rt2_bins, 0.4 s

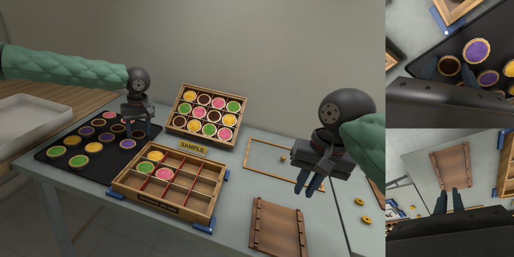R 432 -675 142, 0 0 -100, 36 93 0, 14. L 782 -235 32, 0 0 -100, -40 92 0, 57. Camera 82 -356 513, 84 -9 -53, -4 -99 11

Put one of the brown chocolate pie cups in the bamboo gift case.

0 128 128 128 128 128 128 222 128 128 133 128 128 128 129
